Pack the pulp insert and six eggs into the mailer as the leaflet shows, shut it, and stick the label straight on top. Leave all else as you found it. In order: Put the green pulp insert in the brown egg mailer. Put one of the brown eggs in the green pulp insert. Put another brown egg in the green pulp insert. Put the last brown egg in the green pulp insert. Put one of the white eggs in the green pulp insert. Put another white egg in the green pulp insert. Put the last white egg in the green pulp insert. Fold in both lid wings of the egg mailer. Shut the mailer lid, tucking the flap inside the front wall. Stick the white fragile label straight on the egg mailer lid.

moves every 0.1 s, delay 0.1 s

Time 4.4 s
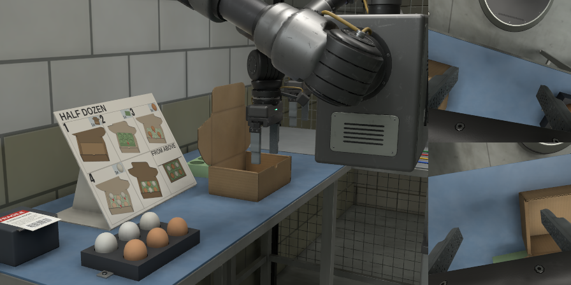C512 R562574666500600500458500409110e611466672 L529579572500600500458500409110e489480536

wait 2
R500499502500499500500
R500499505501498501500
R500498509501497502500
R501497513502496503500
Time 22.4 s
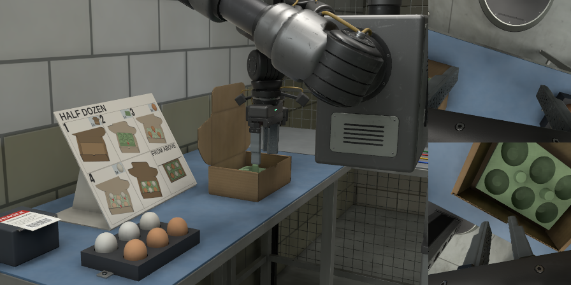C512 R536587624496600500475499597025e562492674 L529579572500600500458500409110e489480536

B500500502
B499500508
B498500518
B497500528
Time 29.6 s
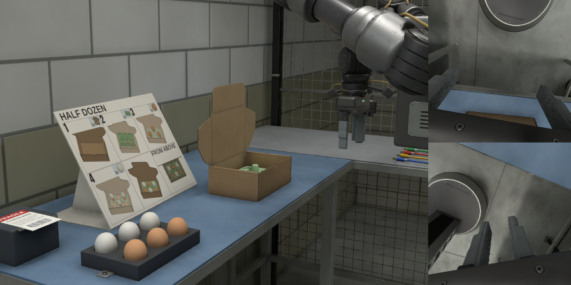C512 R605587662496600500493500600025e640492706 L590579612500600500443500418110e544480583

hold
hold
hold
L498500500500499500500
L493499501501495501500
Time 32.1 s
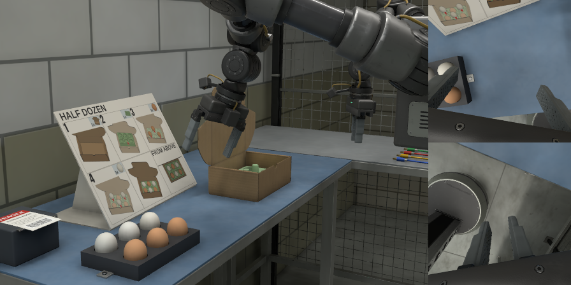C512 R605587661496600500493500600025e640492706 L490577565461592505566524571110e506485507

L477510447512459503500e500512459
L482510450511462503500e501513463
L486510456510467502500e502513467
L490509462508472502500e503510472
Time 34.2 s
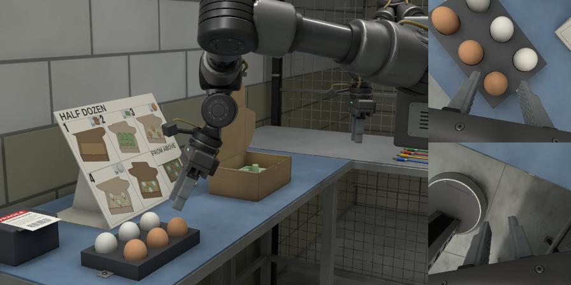C512 R605587661496600500493500600025e640492706 L479596530457590492482500598053e505501485

L500523500
L500527499
L499522499
L500513500
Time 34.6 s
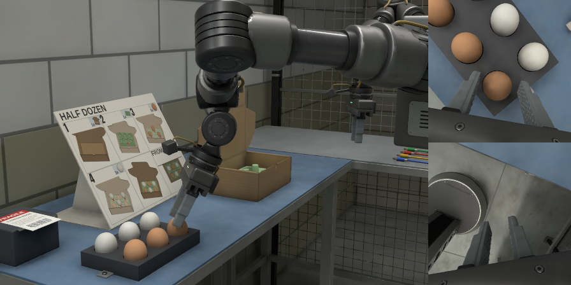C512 R605587661497600500493500600025e640492706 L478606530457590492482500598053e504508486

L500505501e500507498
L501501500
hold
L500500500500500500488
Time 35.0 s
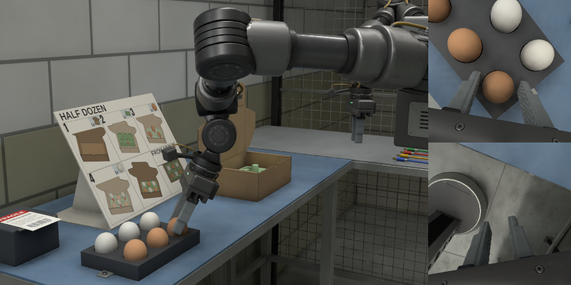C512 R605587662497600500493500600025e640492706 L479607530457590492482500598053e504510486

L500500500
hold
hold
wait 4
L500489500
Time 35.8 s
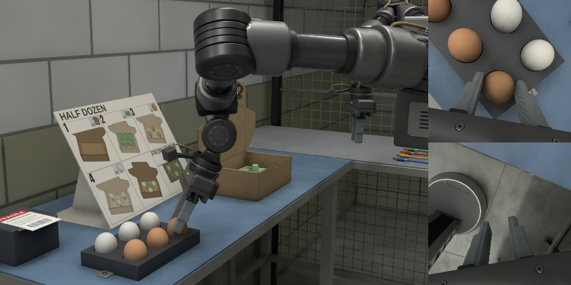C512 R605587661497600500493500600025e640492706 L478607530457590492482500598044e504510486

L500478500
L500467500
L503463502500501500500
L508460514500503500500
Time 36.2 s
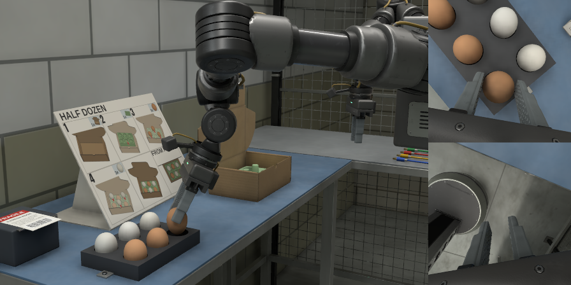C512 R605587661497600500493500600025e640492706 L478598530457590492482500598044e505504483

L515461528499506500500e500466525
L520470540499508500500e499461542
L524480547499508500500
L526491550499508500500
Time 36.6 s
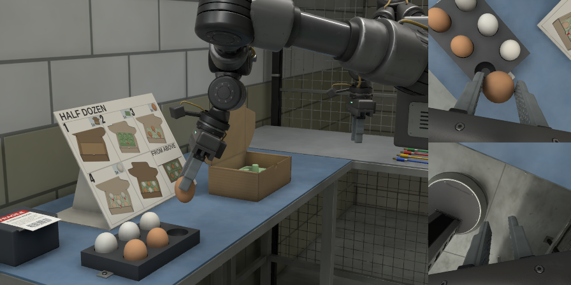C512 R605587661497600500493499600025e640492706 L483585539456590495489500599044e505494491

L526497551500509500500e499488558
L526501549500509500500e504484559
L526501550500508500500e507485559
L527501551500508500500e509490558
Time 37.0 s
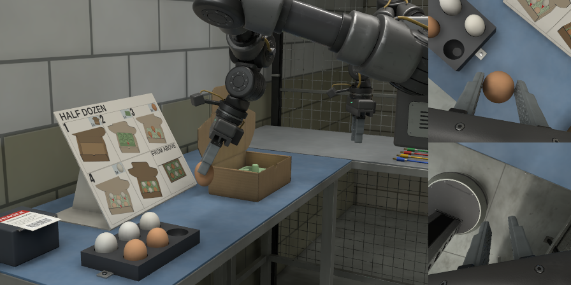C512 R605587661497600500493499600025e640492706 L493583559455590500501501600044e505487514

L527501551500508500500e510496553
L527501551500509500500e512499550
L527501550500509500500e515500549
L527501550501509500500e516500545
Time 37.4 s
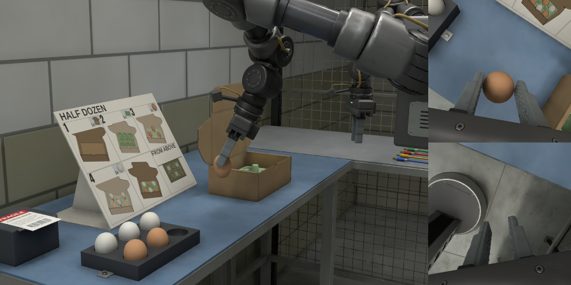C512 R605587662497600500493500600025e640492706 L504584580456589504512501599044e509485537

L527501550501508499500e518502543
L527501551500508499500
L527501551500508500500
L527501550500509500500
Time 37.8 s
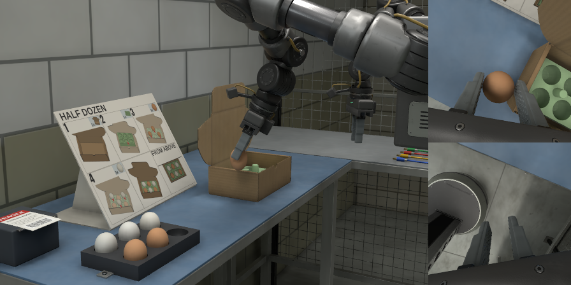C512 R605587661497600500493499600025e640492706 L514584600457590510523501597044e516485555

L527500550501509500500
L527500550501509500500e526504535
L527501549500508500500
L526500550500508500500
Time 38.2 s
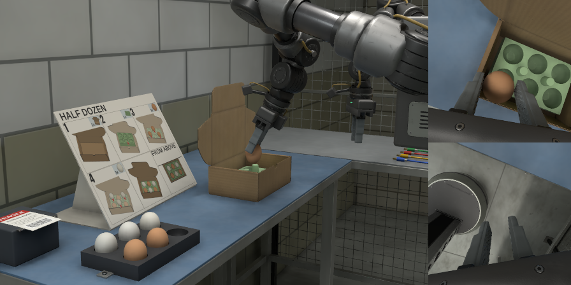C512 R605587662497600500493499600025e640492706 L525585621459590515535501594044e525488570

L527501551501509500500
L527501550501509500500
L525501546501508500500
L517500531
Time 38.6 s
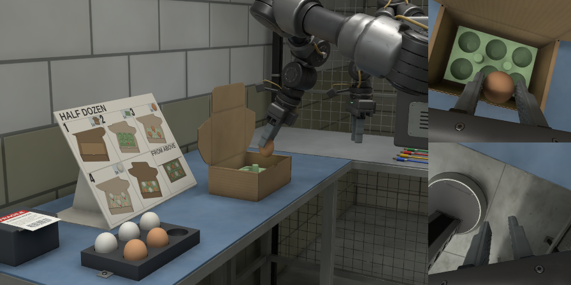C512 R605587662497600500493500600025e640492706 L537585643461590520547501588044e540492586

L507499512500502500500
hold
hold
L498500499501500500500
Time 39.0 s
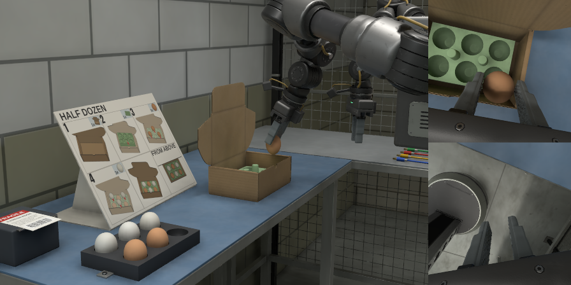C512 R605587662496600500493500600025e640492706 L540585649462590521550501587044e542493588

hold
L500500500
L498509500
L494525500499500499500
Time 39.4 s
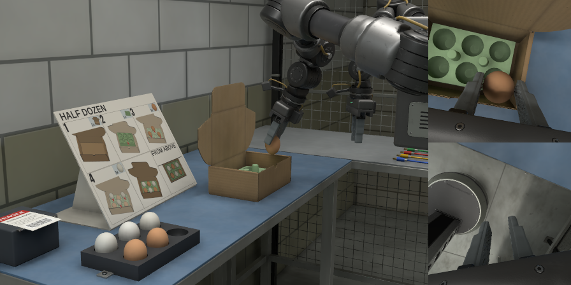C512 R605587662496600500493500600025e640492706 L540585649462590522550500587044e541494587

L492540500
L494547500500500499500e492541504
L498542500e492540502
L500528499e495529501
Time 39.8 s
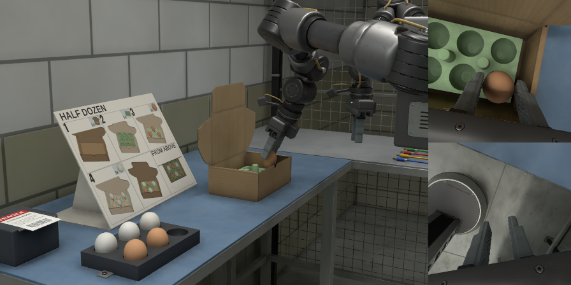C512 R605587662496600500493500600025e640492706 L537599649463590521550500587044e540504589

L501512500
L501503500
hold
hold
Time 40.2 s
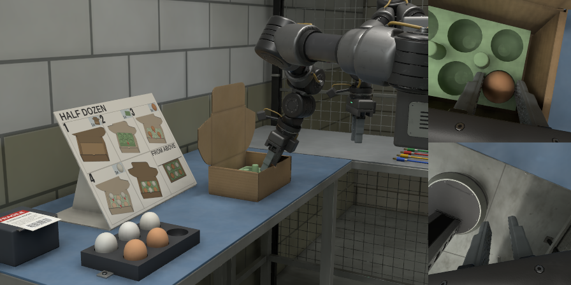C512 R605587662496600500493500600025e640492706 L537606649463590521550500587044e539512589

hold
L500500500500500500506
hold
hold
hold
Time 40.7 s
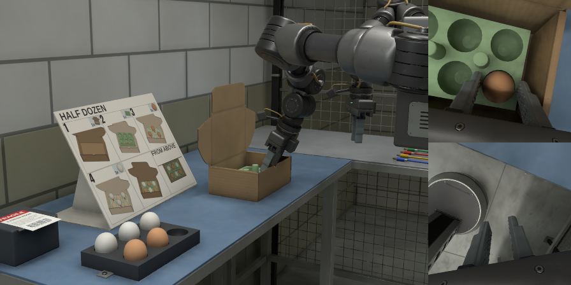C512 R605587662497600500493500600025e640492706 L537606649463590521550500587050e539512589

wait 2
L500481499
L501462499
L503451498
L504458494499499500503
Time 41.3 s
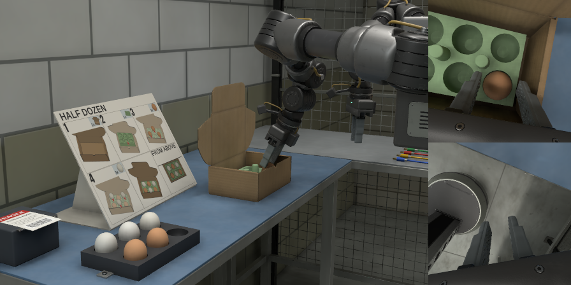C512 R605587662497600500493500600025e640492706 L537597649463590521550500587050e538503587

L493474478499495500500
L480491461500491500500e480480478
L472501450500489500500e476483474
L471502447500489500500e475486472
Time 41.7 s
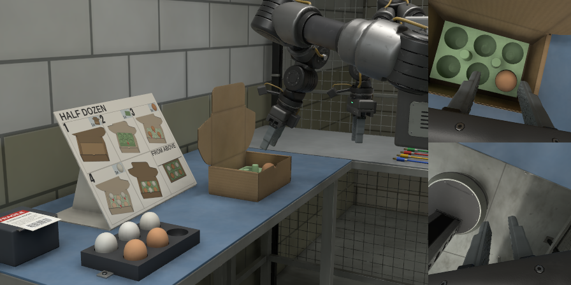C512 R605587662496600500493500600025e640492706 L535588641461590519544500590053e534497583

L472502447500489500500e477487472
L472502448500488500500e480484471
L473502448499488500500e481488471
L473502449499488500500e479494469
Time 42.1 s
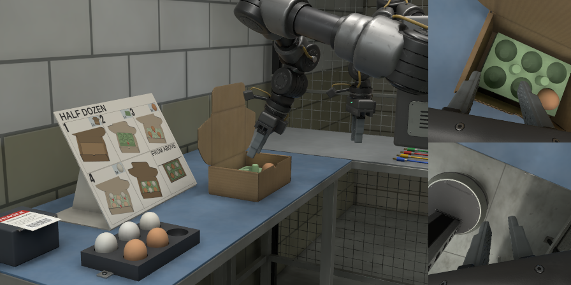C512 R605587661496600500493500600025e640492706 L524589620459590513530500595053e525490571

L473502448499488500500e477497466
L472502448500488500500e478498464
L472502448500488500500e479498462
L473502449500488500500
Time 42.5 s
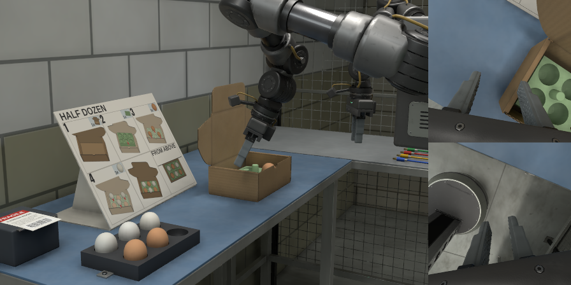C512 R605587662496600500493500600025e640492706 L512590597457590505512500599053e514488553

L474502449499489500500
L474502448499489500500
L473502448500488500500
L473502448500488501500e488500455
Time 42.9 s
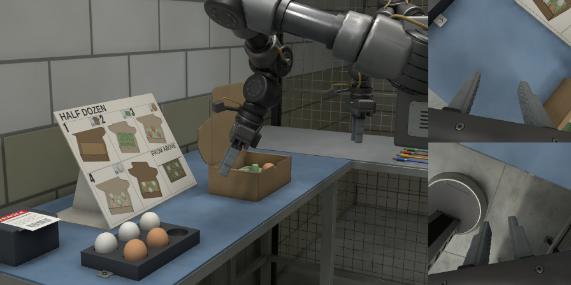C512 R605587662496600500493500600025e640492706 L501590576457590498496500600053e507489535

L473502448500489501500
L474501449500489500500
L474501449500488500500
L474501449500488500500
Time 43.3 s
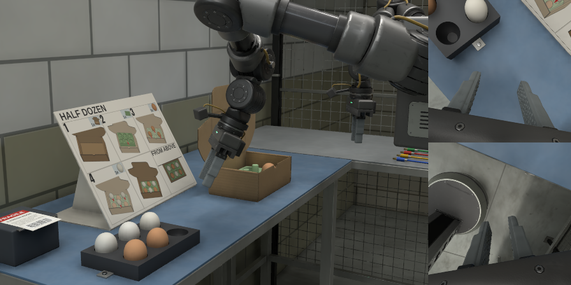C512 R605587662496600500493500600025e640492706 L492591558457590492482500598053e504490521

L473502448499488501500
L473502448499488501500
L474502449500489500500
L474501449500489500500
